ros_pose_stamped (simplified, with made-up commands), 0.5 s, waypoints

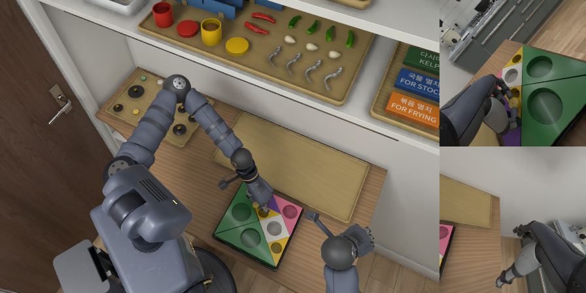R 492 -260 1077, 0 0 -100, 100 0 0, 96, tips 15 -12 123, 21 106 124, 4 106 125, -13 107 122, -28 104 102. L 415 24 878, -1 1 -100, -17 99 1, 11, tips 17 -28 107, 18 -64 108, 6 -45 63, -10 -42 56, -22 -42 51. Base. Camera 91 -295 2043, 26 44 -86, 84 -55 -3
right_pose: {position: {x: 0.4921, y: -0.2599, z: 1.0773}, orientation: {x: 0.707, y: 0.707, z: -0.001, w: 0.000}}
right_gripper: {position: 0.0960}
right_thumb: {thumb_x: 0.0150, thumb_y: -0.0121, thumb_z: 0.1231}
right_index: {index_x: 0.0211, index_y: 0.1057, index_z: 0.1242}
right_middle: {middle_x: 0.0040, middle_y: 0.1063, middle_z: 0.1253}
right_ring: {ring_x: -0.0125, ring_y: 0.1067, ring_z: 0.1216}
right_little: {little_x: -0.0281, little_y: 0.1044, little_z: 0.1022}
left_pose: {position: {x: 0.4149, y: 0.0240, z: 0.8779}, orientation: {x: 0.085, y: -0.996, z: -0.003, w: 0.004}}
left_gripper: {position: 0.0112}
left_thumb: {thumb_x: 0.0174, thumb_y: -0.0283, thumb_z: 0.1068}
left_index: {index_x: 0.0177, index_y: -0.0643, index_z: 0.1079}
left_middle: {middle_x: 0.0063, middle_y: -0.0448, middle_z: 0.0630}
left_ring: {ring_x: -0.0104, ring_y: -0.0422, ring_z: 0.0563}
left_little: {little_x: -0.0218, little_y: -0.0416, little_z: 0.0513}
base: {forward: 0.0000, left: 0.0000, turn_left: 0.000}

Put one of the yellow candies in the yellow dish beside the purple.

right_pose: {position: {x: 0.4916, y: -0.2599, z: 1.0770}, orientation: {x: 0.707, y: 0.707, z: 0.000, w: 0.000}}
right_thumb: {thumb_x: 0.0149, thumb_y: -0.0120, thumb_z: 0.1231}
left_pose: {position: {x: 0.4246, y: -0.0086, z: 0.8709}, orientation: {x: 0.087, y: -0.996, z: -0.001, w: 0.001}}
left_gripper: {position: 0.0000}
left_thumb: {thumb_x: 0.0175, thumb_y: -0.0324, thumb_z: 0.1046}
left_index: {index_x: 0.0181, index_y: -0.0593, index_z: 0.1061}
left_middle: {middle_x: 0.0063, middle_y: -0.0448, middle_z: 0.0629}
left_ring: {ring_x: -0.0101, ring_y: -0.0421, ring_z: 0.0564}
left_little: {little_x: -0.0212, little_y: -0.0407, little_z: 0.0520}
